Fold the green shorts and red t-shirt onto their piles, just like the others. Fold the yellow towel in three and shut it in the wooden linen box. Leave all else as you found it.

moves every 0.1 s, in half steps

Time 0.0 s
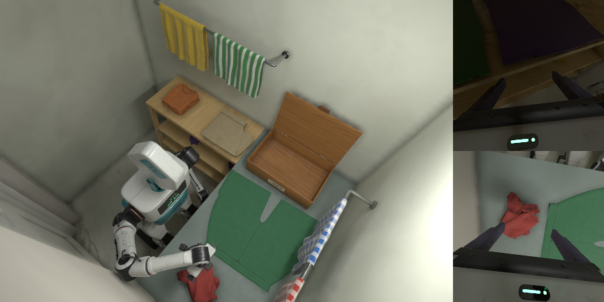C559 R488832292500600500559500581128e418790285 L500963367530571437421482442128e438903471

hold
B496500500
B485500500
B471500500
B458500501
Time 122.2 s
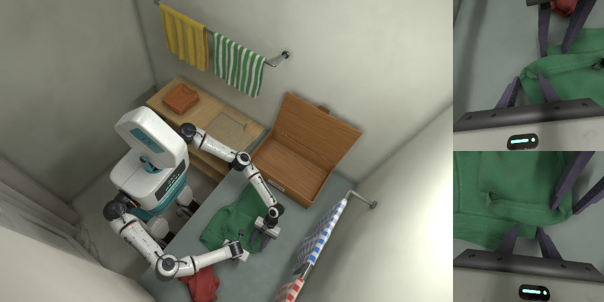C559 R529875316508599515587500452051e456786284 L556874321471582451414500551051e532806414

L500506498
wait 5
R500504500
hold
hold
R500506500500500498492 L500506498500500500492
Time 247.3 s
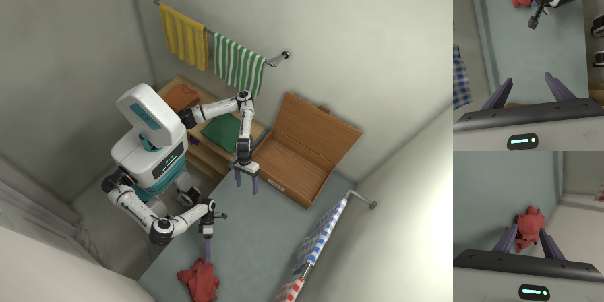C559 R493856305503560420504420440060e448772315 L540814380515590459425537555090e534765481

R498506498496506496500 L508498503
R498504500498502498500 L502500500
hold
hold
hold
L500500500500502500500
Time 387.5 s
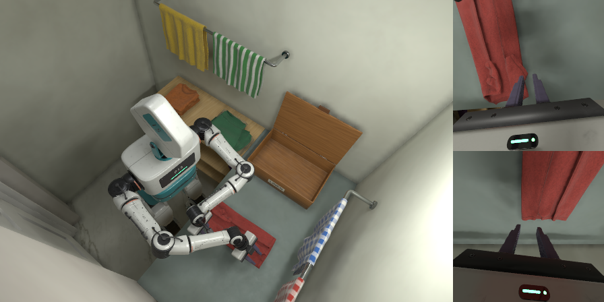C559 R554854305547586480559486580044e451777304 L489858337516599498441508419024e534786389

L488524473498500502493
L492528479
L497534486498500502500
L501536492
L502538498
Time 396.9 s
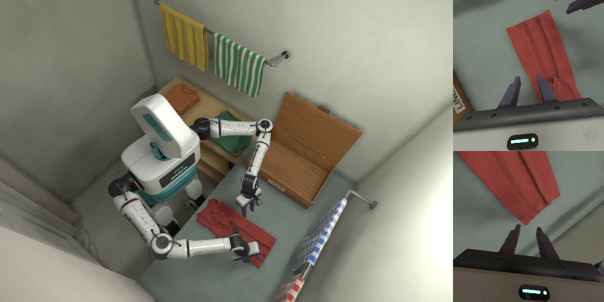C559 R551853303541591492591460515044e449780302 L545849360509597476422492437044e559780449

R498500498520528500500 L534500481496510496500
R498500498520528500500 L532500483496510496500
R500500500518528497500 L530502482496510498500
R498498500518528497503 L530502480496510498503
R500498500520528498500 L530500480496510496500
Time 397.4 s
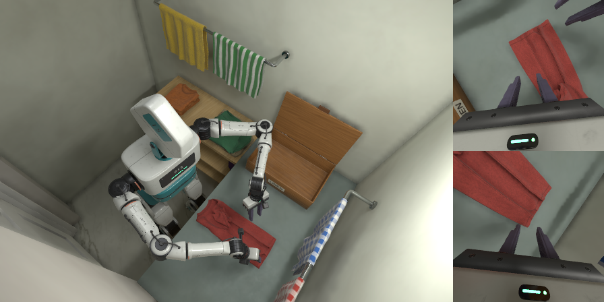C559 R551853303541591498590459482044e449782302 L554850355509596472416492446044e559781448

R500500500520528498500e498504496 L530500480496510496500e500496496
R502502502518526499500 L528500478496512498500
R502502500518528499500 L528502478494512498500
R502502502520528498500 L528504478494510498500
R504502500520528498500 L528506478496510498500
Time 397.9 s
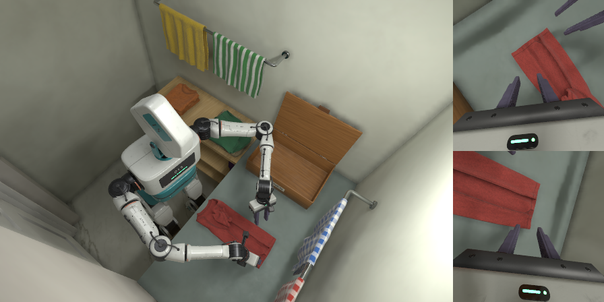C559 R551853303543590504580464452047e448783301 L562850349508594468411492455047e559781446

R504506498520528498500 L526508478496510498500
R506508497520528498500 L526512480496510498500
R506510497518528497500 L526512480494510498500
R508510497518528497500 L524514478494510500500
R508512495518528499500 L524516478496510500500
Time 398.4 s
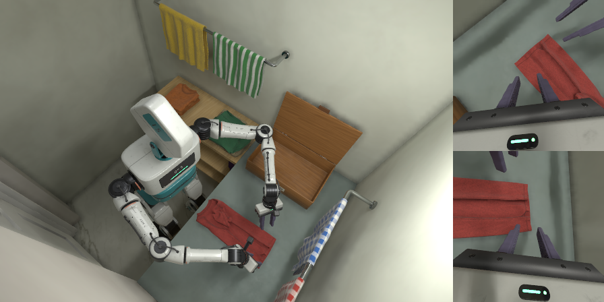C559 R553855303546588509563475426047e447786301 L569853343506593463407492465047e559784443

R508514495520526500500 L524516478496510498500
R508516497520526498500 L524518478494510498500
R510516495518528497500 L524520478494510498500
R511516493518528497500 L522522478496510498500
R512516495520528498500 L522522478496510498500
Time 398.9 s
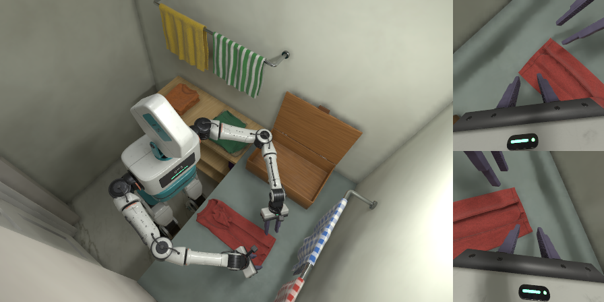C559 R555860301550586513540490409047e448791302 L576859337503591459404492475047e559789438

R513516493518528497500 L522520476496510498500e496510478
R511518493518526499500 L520522478496510498500e496508476
R509514493516522499500 L516518481496508498500
R508512495512518497500 L513516487496506500500
R506508498508512499500 L509508489
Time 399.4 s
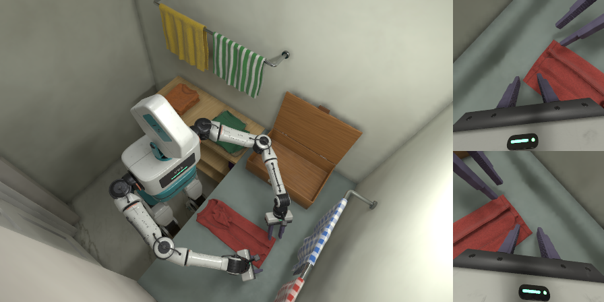C559 R558864300554583514519505402047e449795304 L581864332500590456402492484047e558792432

R502504498504508500500 L507506493498502498500
hold
L500500500500500500500
hold
hold
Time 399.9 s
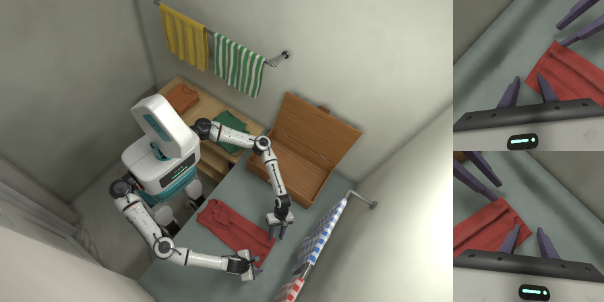C559 R559864299554583514515507401047e449795304 L581865331500590455401493485047e557793431

R500506498 L500504500
R500510498 L500510500
R502518500 L502518500
R502524498 L502524500
R500528496 L502528500
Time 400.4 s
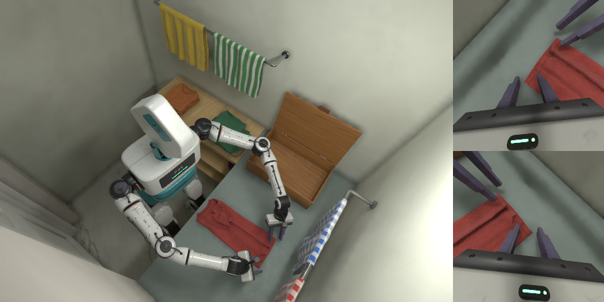C559 R559869299554583514515507401047e450798305 L582869331500590455401493485047e557794431

R500528496 L502526500
R500520498 L502518498
R500512500 L502512500
hold
R500502500 L500502500
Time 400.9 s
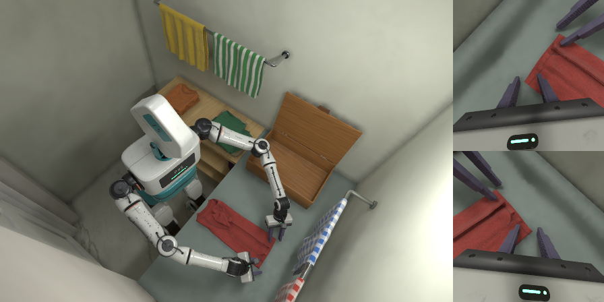C559 R559873299554583514515507401047e451800307 L582873331500589455401493485047e556797430

hold
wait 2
R502502500 L500502500
L500504498
R502504500
L500502498
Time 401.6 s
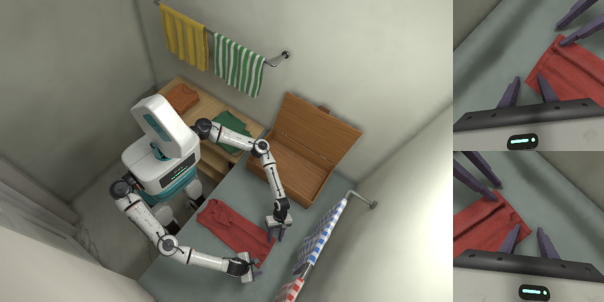C559 R559873298554583514515507401047e452801308 L582873331500590455401493485047e556797430

R502502500 L500502498
R502502500 L500502498
R502504502 L500502498
L500504498
R502502500
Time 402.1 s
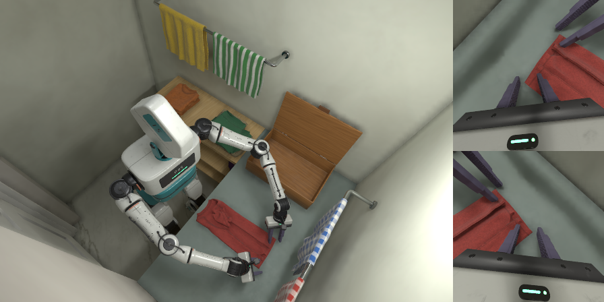C559 R560874299554583514515507401047e452801308 L582874330500590455401493485047e556798429

R502502498500500500496 L500502500500500500496
R502502502 L500502498
R500502504500500500493 L498504498500500500493
R500502504 L496502498
R500504502500500500496 L496502500500500500489
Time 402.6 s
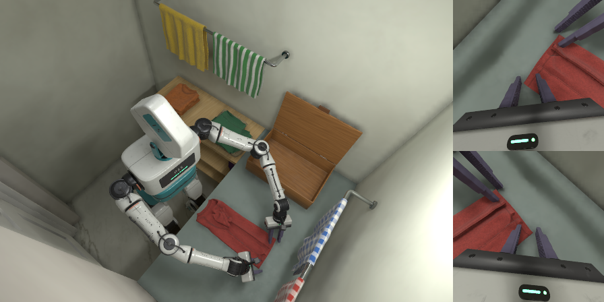C559 R560874299554583514515507401036e453801309 L581874330500589455401493485036e556798429

R500504504 L496502500
R502504504500500500496 L496504500500500500495
R502506504 L496504498
R502506504500500500496 L498506498502500500497
R500506506 L496506498
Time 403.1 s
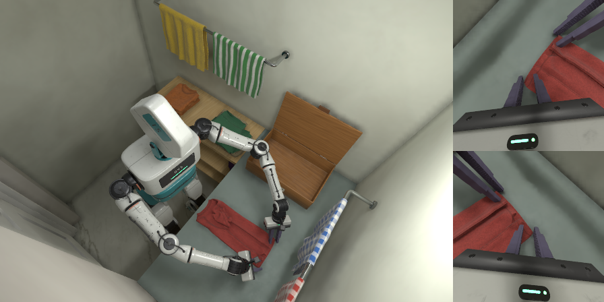C559 R560874300555583514515507401028e453801309 L580875329500590456401493485028e556798428

R500506504500500500497 L496506498500500500497
R502508506 L496506498
R502508506500500500495 L496508498500500500495
R500508506 L494508498
R500508504500500502497 L496508498500500500497
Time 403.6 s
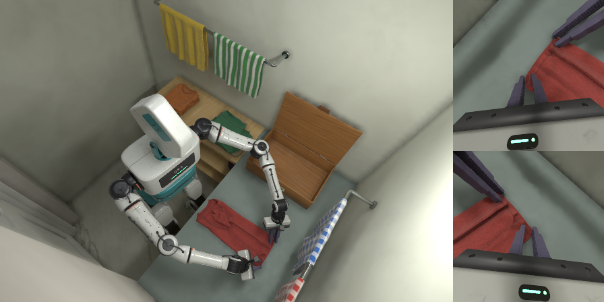C559 R560874302555582514515507401017e452802308 L579874329500589455401493485017e556798429

R500508506 L494508498
R500510506500500502497 L496508498502500500496
R500510506 L494508498
R500510506500500500493 L496510498500500500493
R500510506500500500493 L496510498500500500494
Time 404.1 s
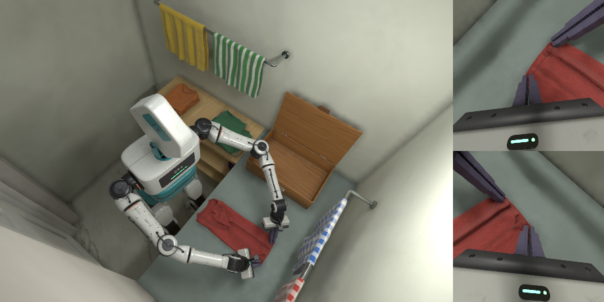C559 R560874303556582514515506401005e451801308 L578874329500589455401493485005e556798428

L500510500500500500495
hold
hold
hold
hold
hold
R500512502
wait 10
R500510502
L500512498
hold
R500512502 L500510500
hold
hold
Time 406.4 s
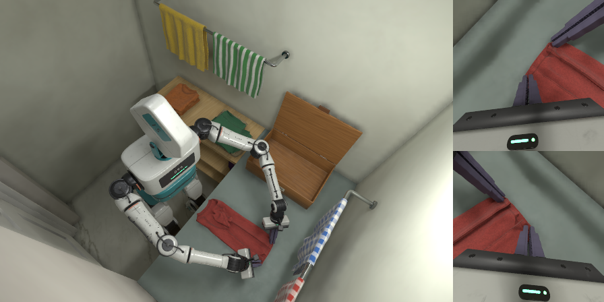C559 R560874303556582514515506401005e451801307 L578874329501589455401493485004e556798429

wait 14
L500512498
hold
L500510500
hold
hold
hold
hold
hold
hold
hold
L500512498
hold
hold
hold
R500508502500498502500 L500508500502502498500
R498506504498494504500 L498506500502504498500
R496498506496492504500 L496498502502508496500
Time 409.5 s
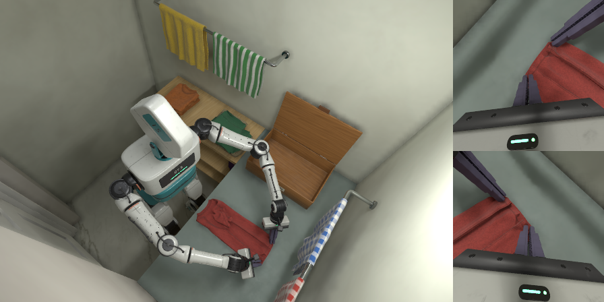C559 R560874303554583514517505402004e451801308 L578874329501590456401494487004e556798429

R493490507492488505500 L492490505503512492500
R489480509490484505495 L489480507503516490500
R485470511488482505500 L487472509505518488500
R481468512485480507500 L483468511505520488500
R481468514485480507500 L481466512505520488500
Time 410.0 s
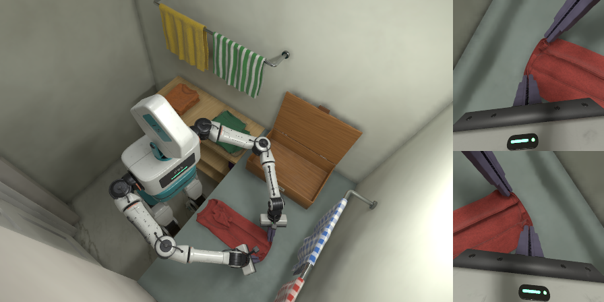C559 R556868305549586513531496405003e450795305 L575868331503591459400504501004e557794431

R479468516485480507500 L481468516505520488500
R477466516485478507500 L477466514503522488500
R474464518488478505500 L475464516503522488500
R474462520488478505500 L472462518503522488500e505474516
R472458522488478505500 L470460520503522490500e504474522
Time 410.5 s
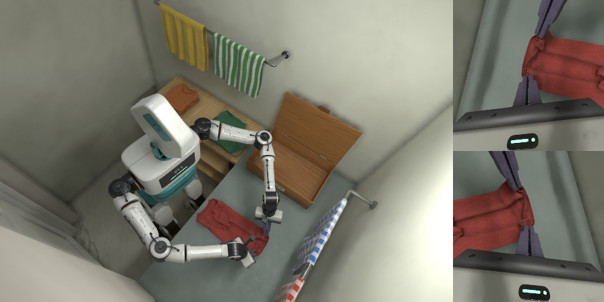C559 R549857311542590510552485416003e447786301 L567857336506592461404516523004e559788436

R468456523490480503500 L468458521500522494500e504478522
R466458525492480501500 L466458523500520494500e506476529
R466458525492480503500 L464458523500520494500
R466460527492480503500 L462462525500520494500
R464460529492482503500 L460462525500520494500
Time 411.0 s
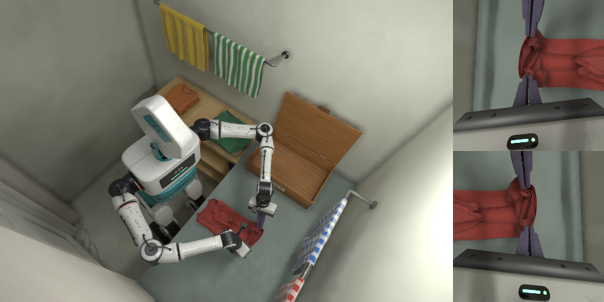C559 R540846318538592508566479428003e441778296 L558846342504591460412522541004e559782444

R459470531492482503500 L458468529500520494500
R457474531492484501500 L457474531500518496500
R455478530494488502500e479468490 L455478530500514496500
R455480532494490503500e481470492 L453480530502510496500
R453482532494492503500 L453484532502508496500
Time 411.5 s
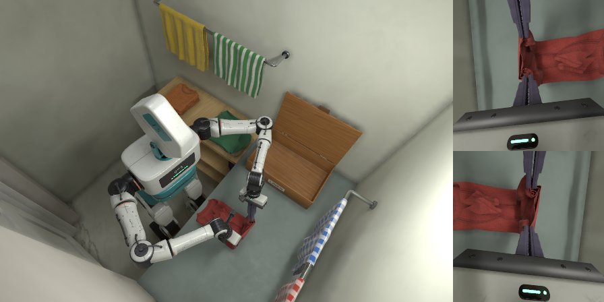C559 R527839326536593506575475439003e435770293 L545839351503591460419526552004e559778451

R453488534496492502500 L453488534502508496500
R453490534496492502500 L453490534502508498500
R451496534496494504500 L451496534502508500500
R451504534500496506500 L451506534504504502500
R451514536503498508500 L451514534506502504500
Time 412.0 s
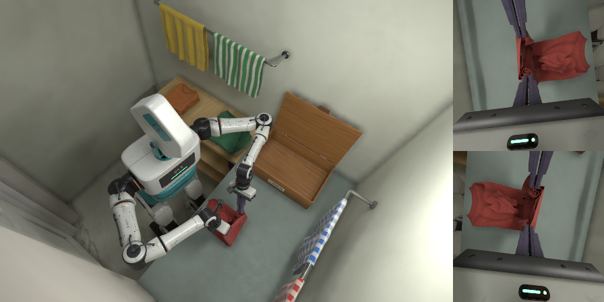C559 R515837335534594505578474443003e429766291 L533838359502592461422526557004e559777456

R453522534503500508500 L453522534505500506500
R455526532503500508500 L455526534505500506500
R455530532505500508500e494502498 L455530532508500505500
R455532530505500508500 L457532531508500505500
R457532531503500506500 L457532531506502504500e500504500
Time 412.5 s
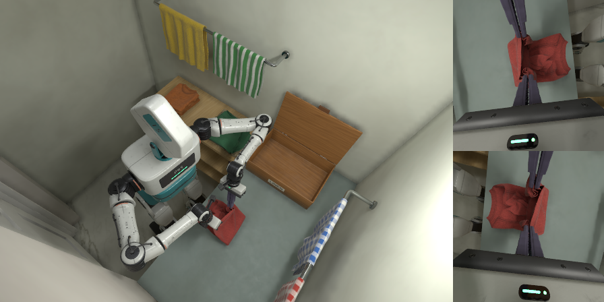C559 R501845344527596508580483442003e428767290 L519846369497594467421518558004e559780457

R457534533503500506500 L459532531505502506500
R459534531503500506500 L459536531506500504500
R462536529502500506500 L460540529506500504500
R462540527502498506500 L462540527506500504500
R464540527503498506500 L464540529506500504500
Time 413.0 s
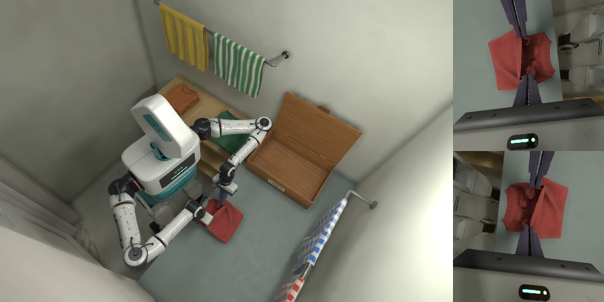C559 R492855352522597510580488442003e428772290 L509855376494595471420513559004e559784456

R464540527503500506500 L464540527506500504500
R464538527503500508500 L466538525506500504500
R470532522505500506500 L470532524506500504500
R476526518505500506500 L476526518506500504500
R485518511 L485518511506502504500
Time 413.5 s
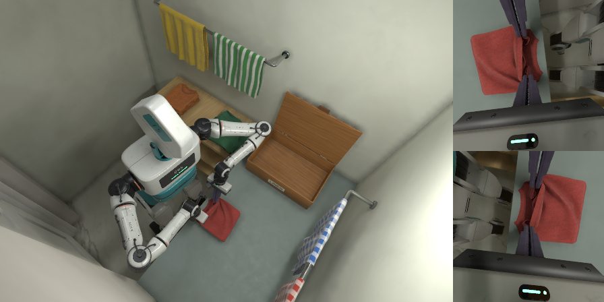C559 R482864358516598514581495441003e430778290 L500865383490596476420506559004e559790453

R491512507502500502500 L491512507
R496506504
L498502502
hold
L500500500
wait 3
L502500498
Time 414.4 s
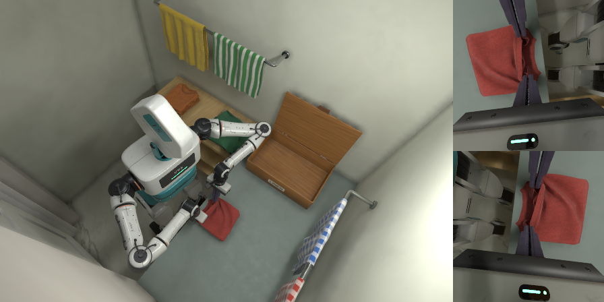C559 R482866359515598515581496441003e430779290 L500866384489597477420505560004e559790453

R500500498 L506500497
R502502498498500500500 L508498495500498500500
R504502498 L508498495
R504502496498500498500 L511498493498500500500
L513498493
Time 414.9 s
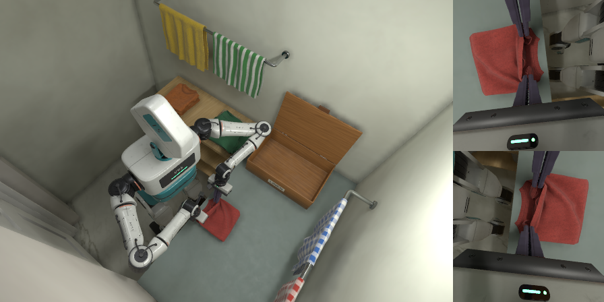C559 R482866358516598513581495441003e430779290 L502866382489596476419506559004e559790454

R502502498 L513498493498500498500
R502502498500500498500 L511498493
R502502498 L508500495
R502500498 L504500496
R502500498498500500500 L504500498
